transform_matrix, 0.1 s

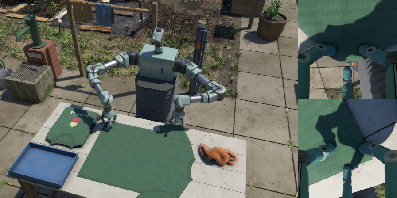R 549 -230 16, 1 0 -100, -86 -51 0, 50, tips 0 -33 146, 28 16 146, -29 16 147. L 416 254 15, 0 0 -100, 46 -89 0, 49, tips 0 33 146, 28 -16 146, -28 -16 146. Base. Camera 1781 409 1523, -71 -19 -68, -27 96 1
right matrix: 0.506 -0.862 0.005 0.549 -0.862 -0.506 -0.004 -0.230 0.006 -0.003 -1.000 0.016; gripper: 0.050; thumb: 0.000 -0.033 0.146; index: 0.028 0.016 0.146; middle: -0.029 0.016 0.147
left matrix: 0.888 0.460 0.001 0.416 0.460 -0.888 0.004 0.254 0.003 -0.003 -1.000 0.015; gripper: 0.049; thumb: 0.000 0.033 0.146; index: 0.028 -0.016 0.146; middle: -0.028 -0.016 0.146
base: 0.000 0.000 0.000

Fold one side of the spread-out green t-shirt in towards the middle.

right matrix: 0.507 -0.862 0.004 0.548 -0.862 -0.507 -0.001 -0.230 0.003 -0.003 -1.000 0.013; thumb: 0.000 -0.032 0.147; index: 0.028 0.017 0.147; middle: -0.028 0.017 0.147
left matrix: 0.888 0.459 -0.001 0.427 0.459 -0.888 0.005 0.255 0.001 -0.005 -1.000 0.013; gripper: 0.026; thumb: 0.000 0.023 0.143; index: 0.015 -0.008 0.142; middle: -0.014 -0.008 0.141
